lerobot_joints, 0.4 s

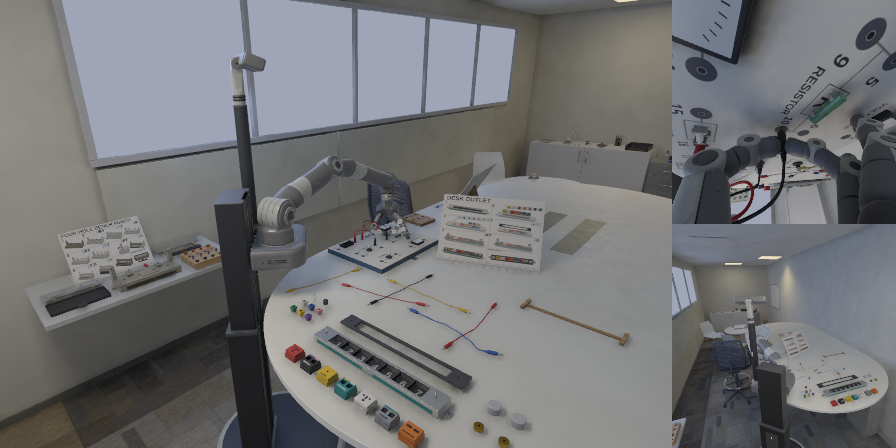R joints -57 71 -29 49 -31 111 28, 553 375 49, -9 -56 -82, 91 -38 16, 4, tips 0 -16 158, 30 95 176, 0 11 160, -30 95 176. Torso joints 973. Base. Camera 197 -1453 798, 5 94 -35, 100 -7 -2
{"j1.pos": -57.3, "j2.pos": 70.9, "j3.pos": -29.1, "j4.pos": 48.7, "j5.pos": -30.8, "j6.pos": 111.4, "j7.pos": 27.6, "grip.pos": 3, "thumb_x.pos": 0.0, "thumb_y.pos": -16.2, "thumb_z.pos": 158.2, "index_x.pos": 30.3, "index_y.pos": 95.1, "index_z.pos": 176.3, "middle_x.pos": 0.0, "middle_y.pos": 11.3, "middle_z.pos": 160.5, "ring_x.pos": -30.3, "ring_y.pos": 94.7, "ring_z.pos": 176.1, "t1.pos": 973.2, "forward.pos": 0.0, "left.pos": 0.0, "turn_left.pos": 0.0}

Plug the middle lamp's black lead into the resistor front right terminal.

{"j1.pos": -57.2, "j2.pos": 71.1, "j3.pos": -29.0, "j4.pos": 48.7, "j5.pos": -30.7, "j6.pos": 111.1, "j7.pos": 27.7, "grip.pos": 0, "thumb_x.pos": 0.0, "thumb_y.pos": -1.7, "thumb_z.pos": 149.7, "index_x.pos": 30.3, "index_y.pos": 95.0, "index_z.pos": 176.4, "middle_x.pos": 0.0, "middle_y.pos": -12.8, "middle_z.pos": 143.6, "ring_x.pos": -30.3, "ring_y.pos": 94.3, "ring_z.pos": 176.3, "t1.pos": 972.8, "forward.pos": 0.0, "left.pos": 0.0, "turn_left.pos": 0.0}
